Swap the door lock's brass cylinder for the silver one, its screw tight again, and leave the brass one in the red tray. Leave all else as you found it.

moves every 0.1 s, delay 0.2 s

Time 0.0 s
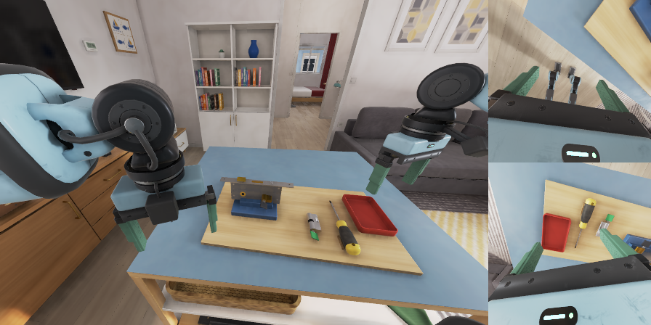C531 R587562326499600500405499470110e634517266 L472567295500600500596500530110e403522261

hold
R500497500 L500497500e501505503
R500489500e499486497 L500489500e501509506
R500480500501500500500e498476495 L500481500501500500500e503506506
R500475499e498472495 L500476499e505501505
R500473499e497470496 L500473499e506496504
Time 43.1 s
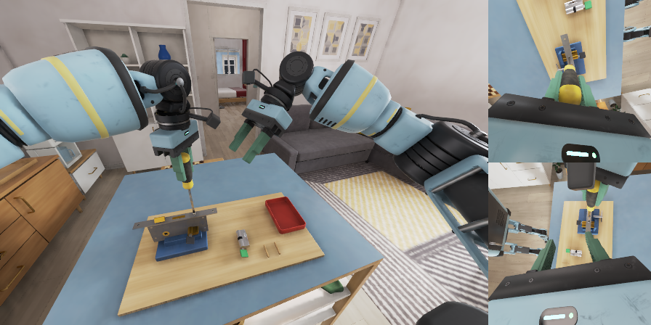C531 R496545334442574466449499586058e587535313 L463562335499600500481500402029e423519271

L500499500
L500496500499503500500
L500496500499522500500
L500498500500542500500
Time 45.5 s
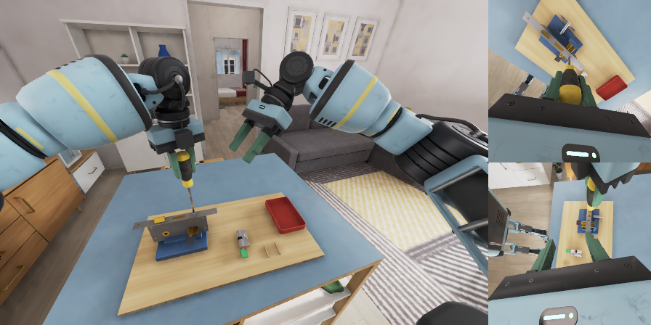C531 R496545334442574466449499586058e587535313 L463561336500600500578500562029e423526273

L501499500500553500500
L500500499500549501500
L500504499500531501500
L500506500500507500500
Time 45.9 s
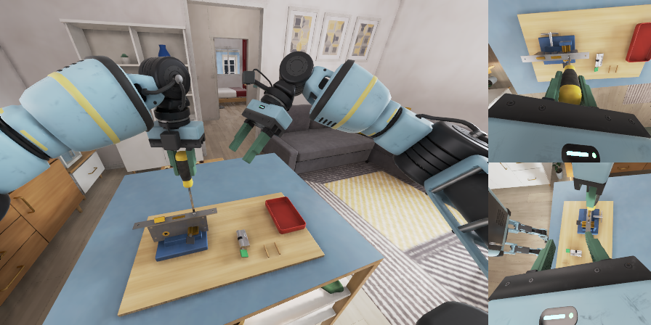C531 R496545334442574466449499586058e587535313 L463561336500600500599500487029e423527274

L500504501500479500500
L500504501500458500500
L499503500500449500500e499495498
L499503500500446499500
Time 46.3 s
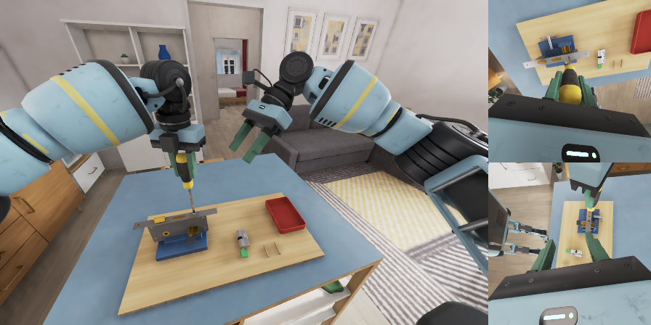C531 R496545334442574466449499586058e587535313 L463562336499600500600501492029e423528274

L499503500500445499500
L499503500500446500500
L499503500499446500500
L499503500499445500500
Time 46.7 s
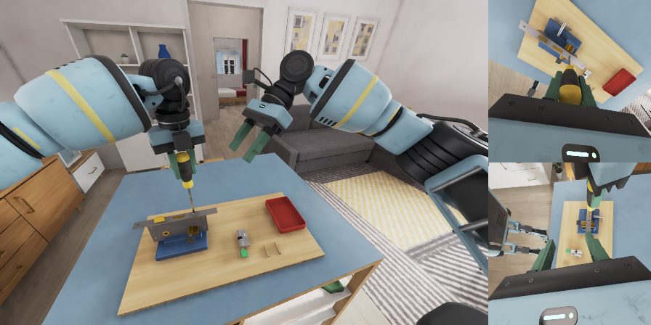C531 R496544334442574466449499586058e587534313 L463561336500600500576500565029e422526273

L500503500500446500500
L500503499500446500500
L500503499500446500500
L500503499499446500500
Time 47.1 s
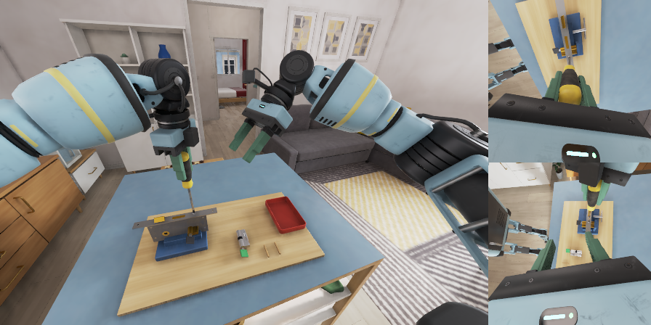C531 R496544334442574466449499586058e587534313 L463561336500600500505500600029e422525273

L500503500499446500500
L500503499500445500500
L500503499500445500500
L500503499500446499500
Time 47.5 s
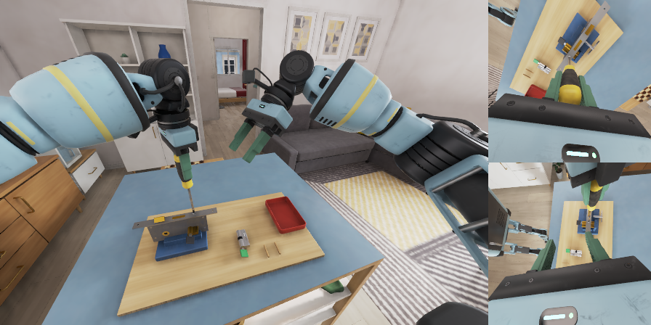C531 R496544334442574466449499586058e587534313 L463561336500600500431500572029e422524272

L500503499499447499500
L501503500499446500500
L501503500499445500500
L501503499500445500500e500495498
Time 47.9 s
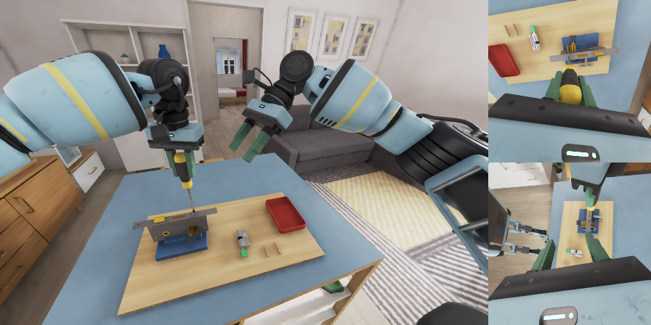C531 R496544334442574466449499586058e587534313 L463561335500600500400500501029e422522272

L501502499500446500500
L501502500500446499500
L501502500500446499500
L501502500500450500500
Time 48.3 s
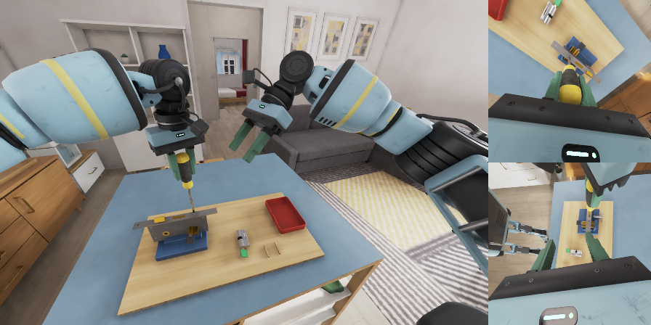C531 R496544334442574466449499586058e587534313 L463561335500600500431500428029e422520271

L501499501499469500500
L500496501499492500500
L500496500500520500500
L500497499500542500500
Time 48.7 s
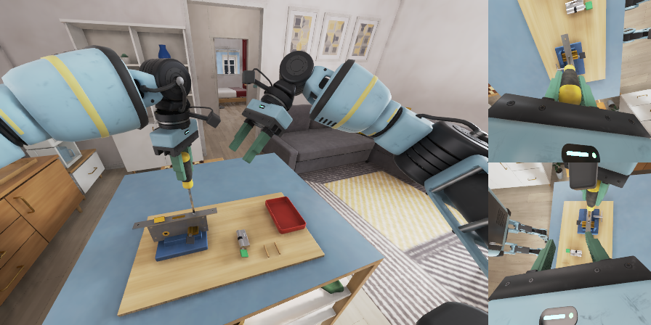C531 R496544334442574466449499586058e587534313 L463561335499600500480500402029e423519271

L499499499500551500500
L499500500500553500500
L499501500500553500500
L500500500499553500500
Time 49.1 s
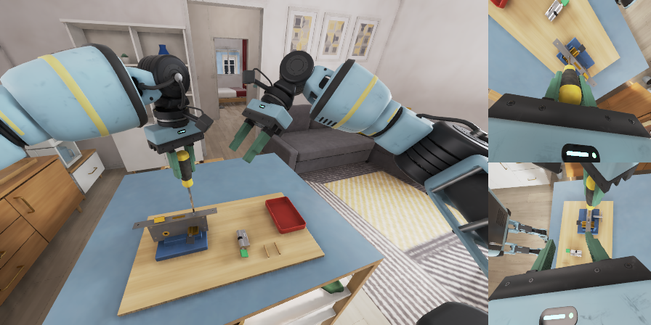C531 R496544334442574466449499586058e587534313 L463560335500600500427500431029e423520271

L500500500500553501500e501500501
L500500500500553501500
L500500500500553500500
L500500501499553500500
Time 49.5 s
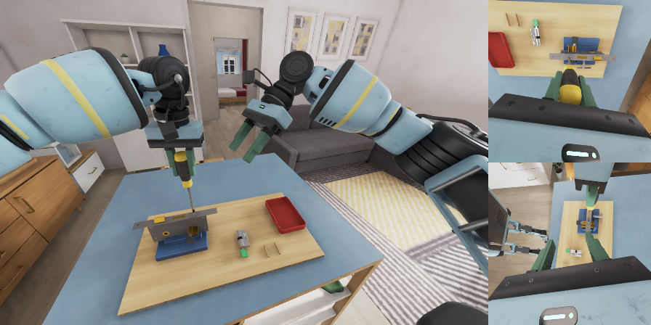C531 R496544334442574466449499586058e587534313 L463560335500600500400500495029e423521272

L499500501500553500500
L500500500500553500500
L500500500500553500500
L501500501499553500500
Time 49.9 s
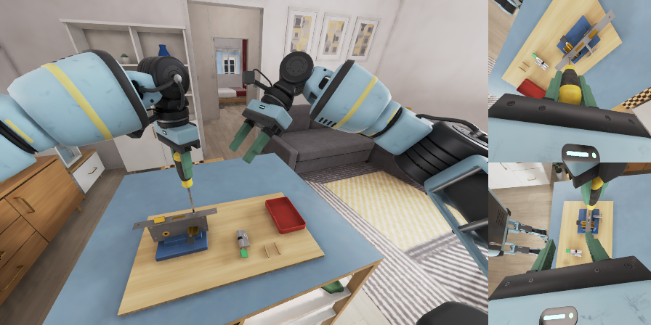C531 R496545334442574466449499586058e587534313 L463561335500600500435500576029e422523272

L500500501499553501500
L500500501500553501500
L501500500500553500500
L500500500500553500500
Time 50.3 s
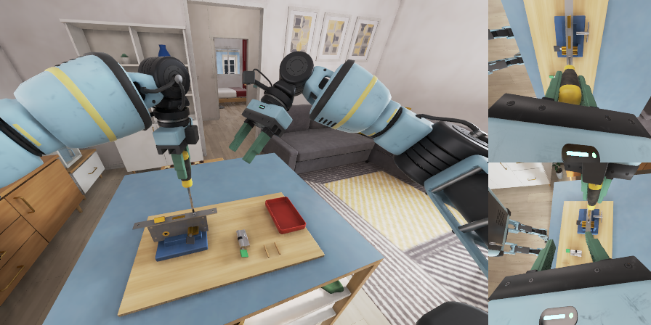C531 R496545334442574466449499586058e587534313 L463561336500600499499501600029e423525273

L500500500500554500500
L501500500499553500500
L501500500499553501500
L501499500500553501500
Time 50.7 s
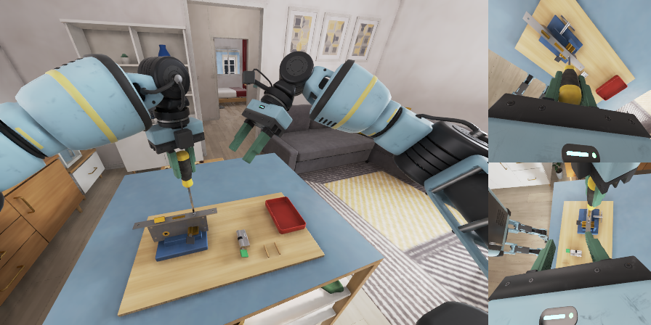C531 R496545334442574466449499586058e587534313 L463561336500600500572500569029e423526273

L500499499500553500500
L500500499499549500500
L500500500500531500500
L501500500500511500500
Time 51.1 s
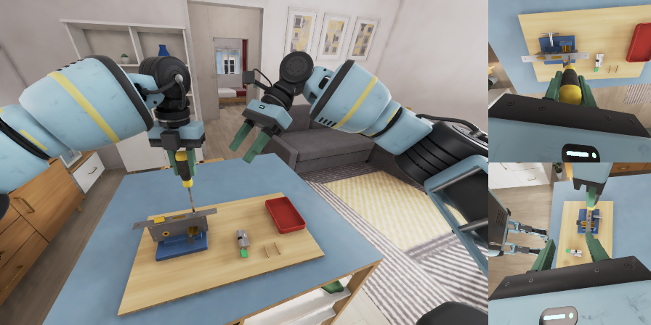C531 R496545334442574466449499586058e587534313 L463560336500600500599500487029e423527274

hold
hold
L500503500
L500506500500496500500
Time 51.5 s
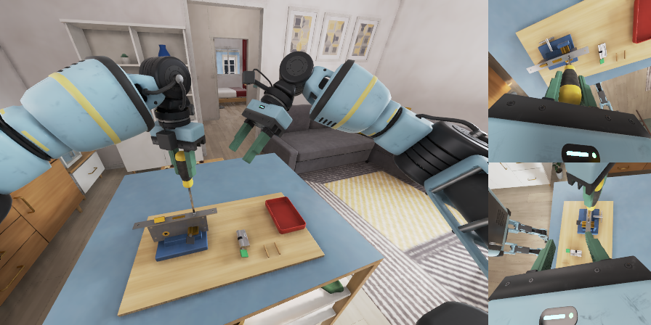C531 R496545334442574466449499586058e587535313 L463561336500600500595500469029e423527274

L499505500500477500500
L499503500500457499500
L499503500500448499500
L499503501500446500500e500495498
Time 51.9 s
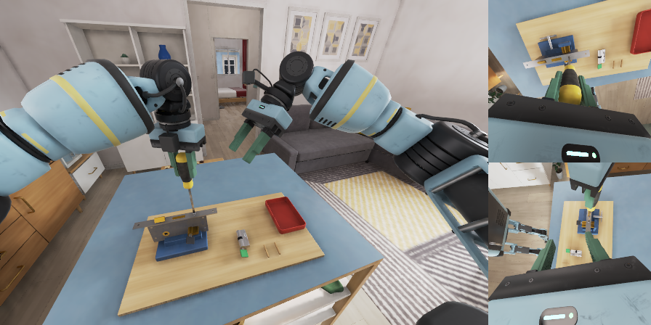C531 R496545334442574466449499586058e587535313 L463562336499600500599501483029e423528274

L500503501499446500500
L500503500500446500500
L499503499500445500500
L499503500500445499500
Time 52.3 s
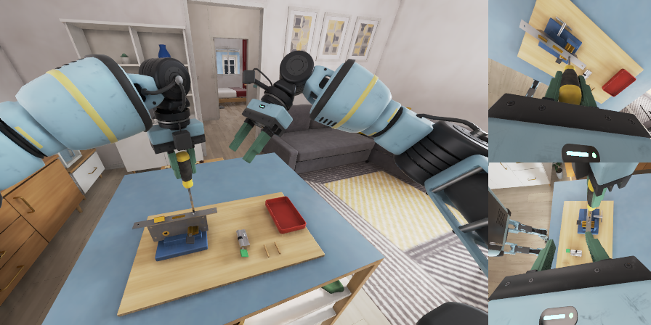C531 R496544334442574466449499586058e587534313 L463561336500600500575500566029e423526273

L499503500500445499500
L500503500499446500500
L500503500499445500500
L500503499500446500500
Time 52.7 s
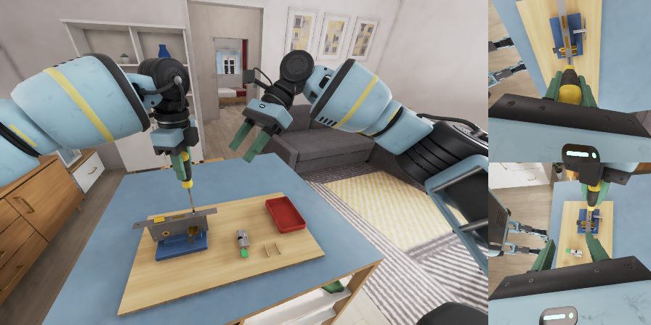C531 R496544334442574466449499586058e587534313 L463561336500600500503500600029e422525273

L500503499500446500500
L500503499500445499500
L500503499500445499500
L500503499499445499500
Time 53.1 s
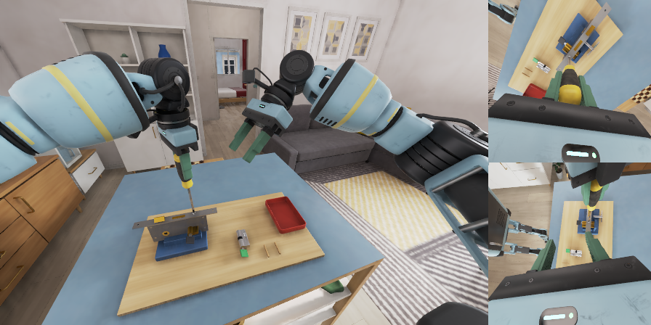C531 R496544334442574466449499586058e587534313 L463561336500600500429499571029e422524272

L501503500499445500500
L501503500499446500500
L501503499500446500500
L501503499500446499500
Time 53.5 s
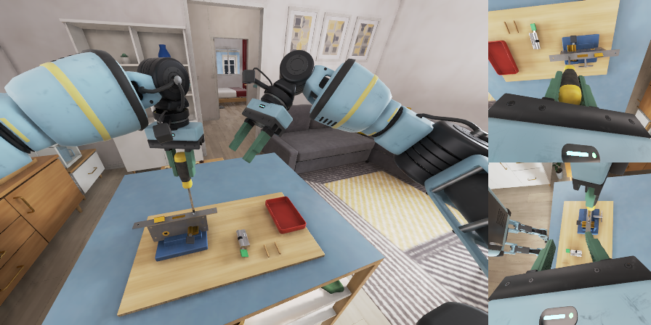C531 R496544334442574466449499586058e587534313 L463561335500600500400500496029e422522272

L501502500500445499500e501493498
L501502501500445499500
L501502501500445500500
L501502500500446500500
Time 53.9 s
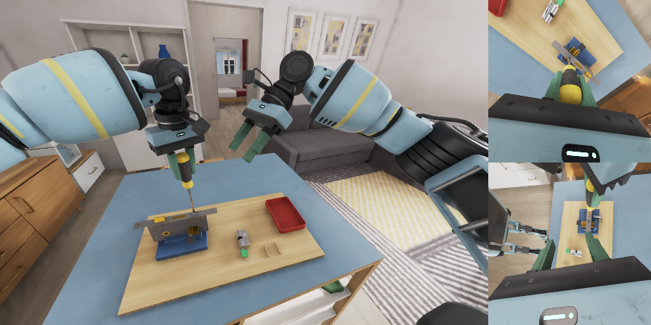C531 R496544334442574466449499586058e587535313 L463562335500600500434500425029e422521271

L501502500500446499500
L500502501500449499500
L500502501500469500500
L500502501500489500500
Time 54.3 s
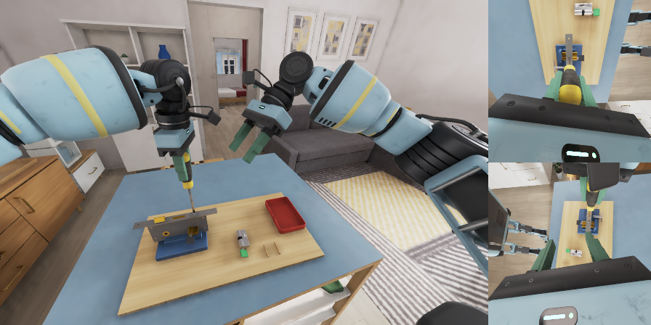C531 R496545334442574466449499586058e587535313 L463562335500600500501500400029e423518271

L500502500
hold
hold
L500497501
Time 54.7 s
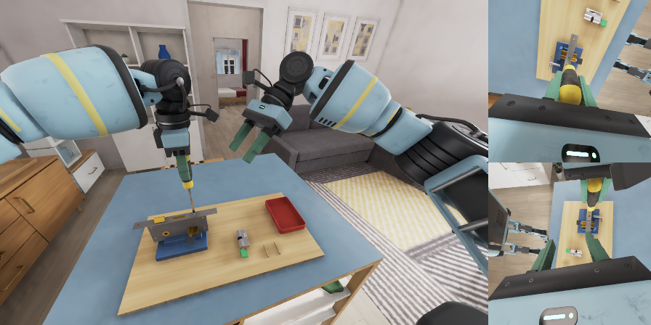C531 R496545334442574466449499586058e587535313 L463562335500600500528500404029e423518270

L500492500
L501489500500505500500
L501489500500512500500
L501488499501522499500
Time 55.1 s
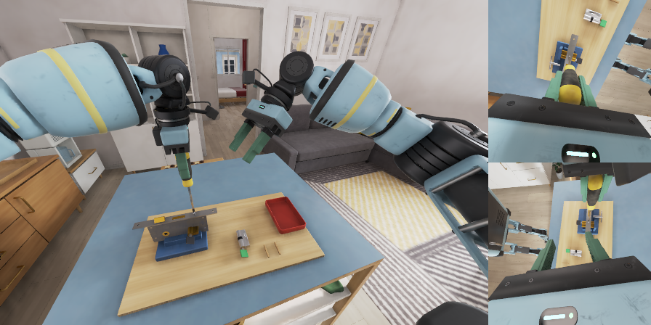C531 R496545334442574466449499586058e587534313 L463560335500600500527500404029e424517270

L503486499502533498500
L505491498504541496500
L507498497506546495500
L508503496508549495500
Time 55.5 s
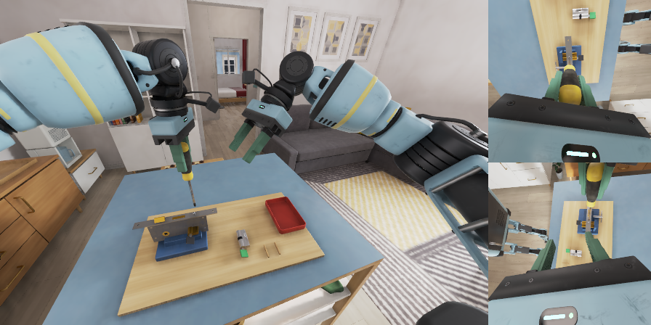C531 R496545334442574466449499586058e587534313 L465554335503600502488502401029e424516270

L508505496510549495500
L508505496512548495500
L509505496513547496500
L509505496515547498500
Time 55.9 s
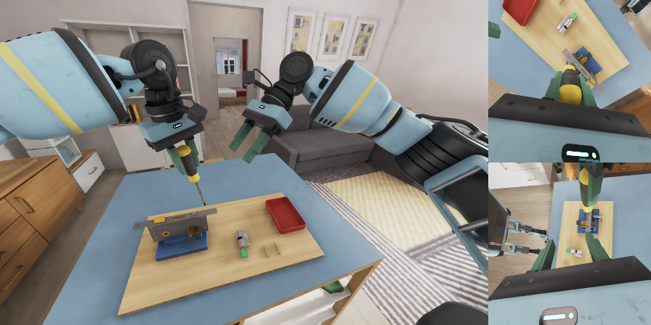C531 R496545334442574466449499586058e587534313 L468556333515598509425517436029e416519269

L509505496516547499500
L509504496518547500500e484512496
L509505496519546501500
L508505496520545501500
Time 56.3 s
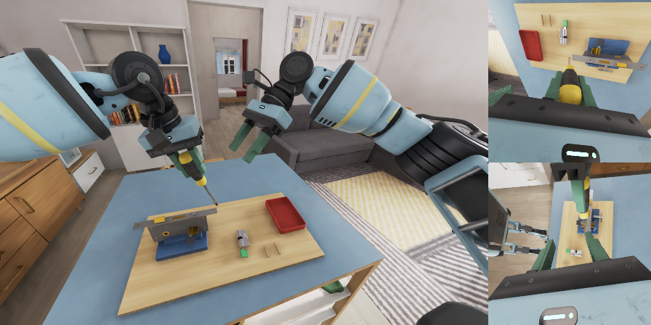C531 R496545334442574466449499586058e587534313 L472558332527595517404527505029e408526267

L508504496522545502500
L508504496524543503500
L509504496525543504500
L509504496526542505500
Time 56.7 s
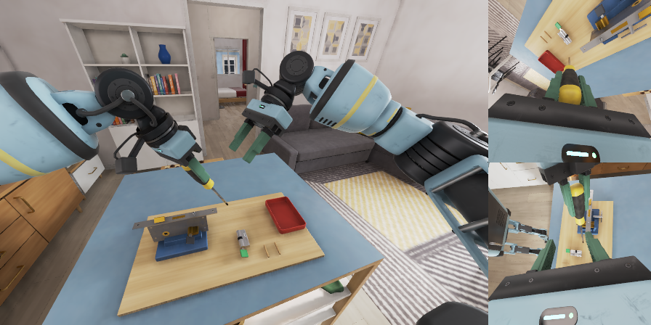C531 R496544334442574466449499586058e588534313 L476559330540589524431511572029e401532266

L509504496527541506500
L508504496529540506500
L508504495530539507500
L507504495531538509500e489514493
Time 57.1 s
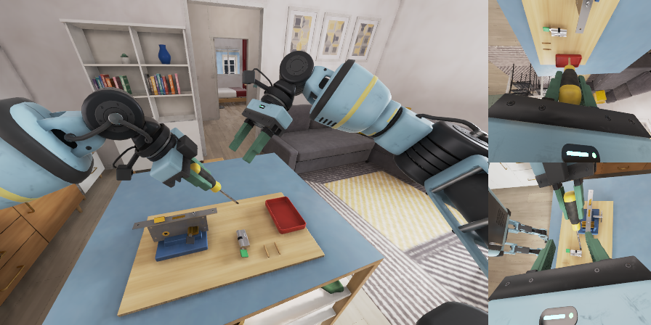C531 R496544334442574466449499586058e587534313 L479561328550581531487472595029e397540264

L507503496532536509500
L506503497529532509500
R499501500 L505502498525527509500
R495506497 L504502498518519506500
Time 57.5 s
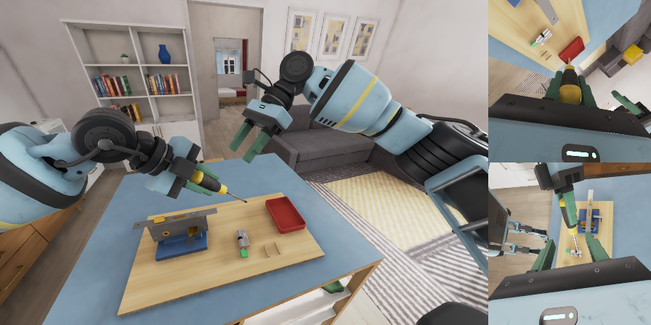C531 R496544334442574466449499586058e587534313 L483563326560572536540434564029e393547262

R490514494 L502501499512511503500
R484521491e497505502 L500501499506505502500
R479526488
R477528486
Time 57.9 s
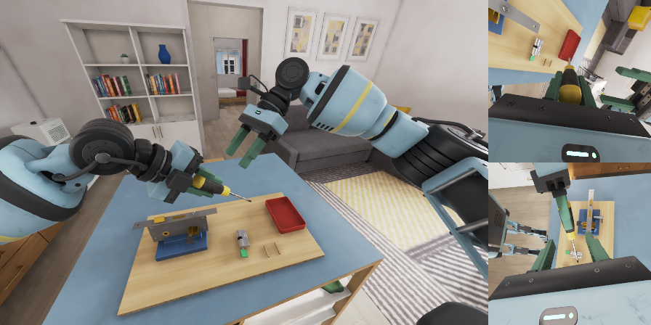C531 R493548332442574466449499586058e587536314 L484563326563567538558426534029e391551261

R479527487
R484521491
R489514494500500500460 L501499500
R494507496500500500460
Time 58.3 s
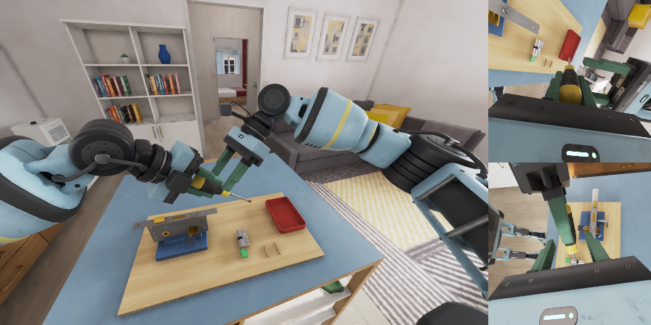C531 R484560327442574466449499586058e584540315 L484563325563568538559426534029e391551261

R498502499500500500460
R500500500500500500462
L501500499
hold
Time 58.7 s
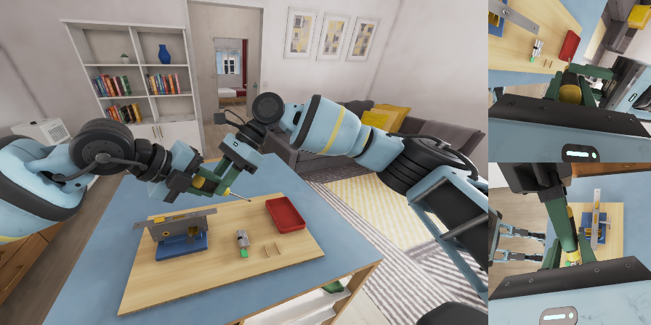C531 R482563325442574465449500586032e583542316 L484563326563568538559426534029e391551261

hold
hold
L501500499500500500531
hold
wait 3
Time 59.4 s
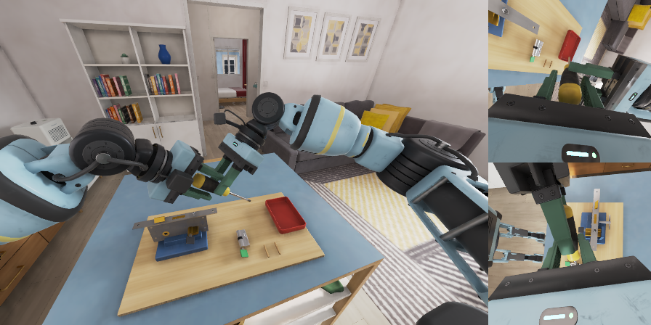C531 R482563325442574466449500586032e583542316 L484563325563568538559426534046e391551261

hold
R504503502
R510510506
R518519510
R526527514
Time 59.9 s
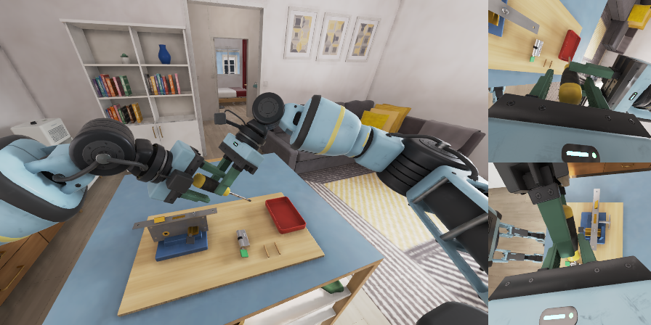C531 R482563326442574466449500586032e583542315 L484563325563568538559426534060e391551261

R528529513502496499500
R524525508505491498500e510506497
R518520502508487497500
R514516499509485496500
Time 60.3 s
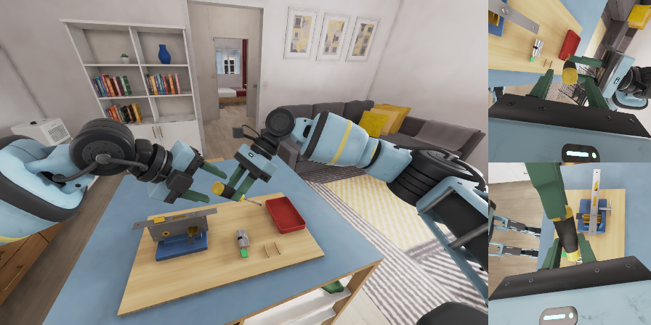C531 R491573330442574466448499586032e590548314 L484563325563568538559426534060e391551261

R512514498508484495500 L499501500499501501464
R511513498508484496500 L496503502498502504500
R511514499509484496500 L493506504497503508500
R512514499509485496500 L490509505495503511500
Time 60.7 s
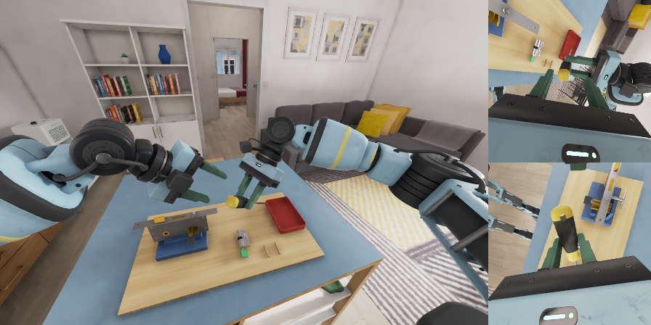C531 R499582331455581464430492571032e591549314 L484564326563568538559427534060e391551261

R512513498508485496500 L488511506494504513500
R512513498508484496500 L487510507494505515500
R511513499508484496500 L486511507494505516500
R512513500508485496500 L485511507494505516500
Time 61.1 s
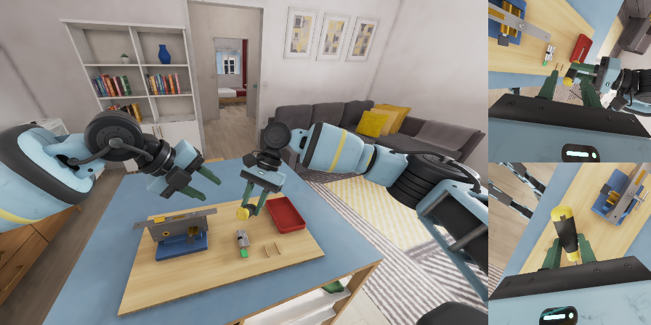C531 R504588331468588466415489551032e590549314 L480567328553579530571439535036e395547264

R512513499509485497500e503498499 L485511506493505515500
R512513499509484497500e503497499 L486510506493505515500
R511513500509484496500 L486510507494505516500
R511513500508485496500 L485509507494505516500
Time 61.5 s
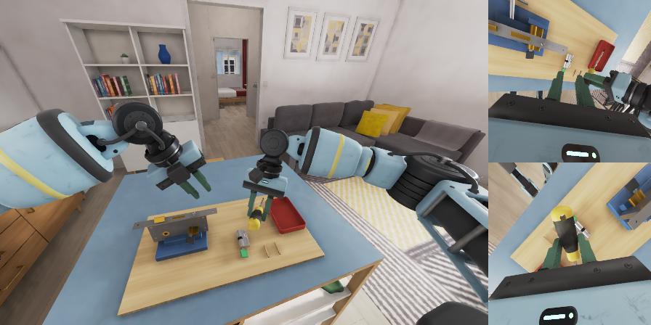C531 R509594330480594472405488527032e590549314 L473572331535592517586461533024e402542268

R511512499508485496500 L485510507494504515500
R511512500509484496500 L486512507494504515500
R511514500509484497500 L488517505495504513500
R511516500508485497500 L492524504497503508500
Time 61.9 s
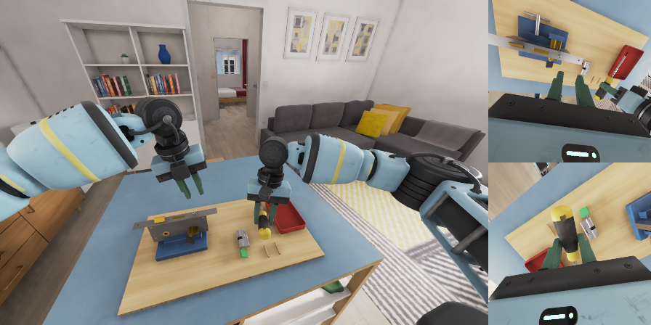C531 R514600330491598481400492503032e591549314 L467577334514599506595485529024e411538272

R508520500507488497500 L495527502498501504500
R505527500505491497500 L498523501
R504528500503494498500 L499514500500500501500
R502524500e500507500 L500506500
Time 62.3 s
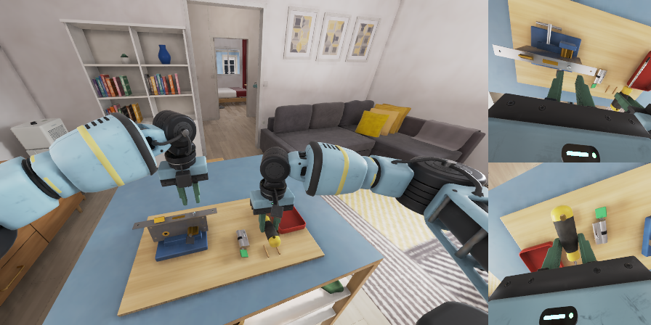C531 R519607330499600493402498480032e593551313 L463586335500600500597500525024e417540274

R501515500
R500506500
R500501500
hold
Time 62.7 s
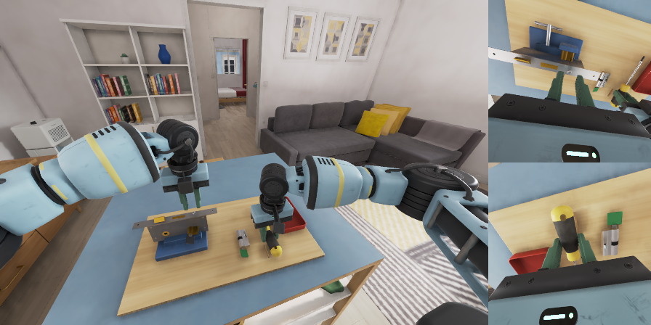C531 R520617330501600495403500474032e593555313 L463590335499600500597501525024e417542275

hold
hold
R500503500 L500505500
R500506500 L500510500500501499500
R499508499501501500500 L500513500
